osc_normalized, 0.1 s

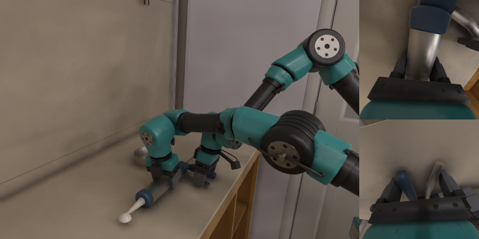R 651 -193 18, 14 -3 -99, 24 97 0, 85. L 764 -111 22, -13 -22 -97, -97 24 7, 49. Camera 552 641 480, 22 -93 -30, -97 -24 4

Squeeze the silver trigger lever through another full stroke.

[0.005, 0.006, 0.000, -0.003, 0.008, 0.005, -1.00, -0.001, 0.001, -0.007, 0.001, 0.004, 0.003, -0.40]
